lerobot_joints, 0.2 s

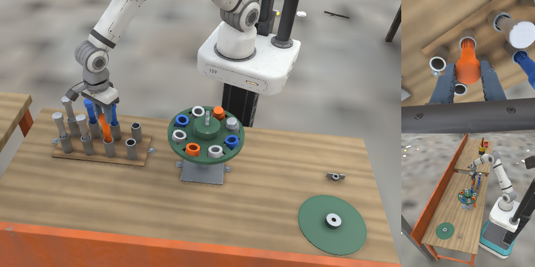R joints 24 41 92 0 48 -14, 597 -237 185, -1 0 -100, -16 -99 0, 30. Torso joints 523. Base. Camera 1255 348 992, -65 -25 -72, -41 91 4
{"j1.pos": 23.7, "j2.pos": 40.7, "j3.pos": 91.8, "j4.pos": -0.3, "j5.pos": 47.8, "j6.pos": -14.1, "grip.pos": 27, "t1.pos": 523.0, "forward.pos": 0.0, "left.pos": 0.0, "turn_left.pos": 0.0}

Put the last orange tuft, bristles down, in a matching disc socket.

{"j1.pos": 23.7, "j2.pos": 36.8, "j3.pos": 90.3, "j4.pos": -0.3, "j5.pos": 53.3, "j6.pos": -14.1, "grip.pos": 18, "t1.pos": 523.1, "forward.pos": 0.0, "left.pos": 0.0, "turn_left.pos": 0.0}
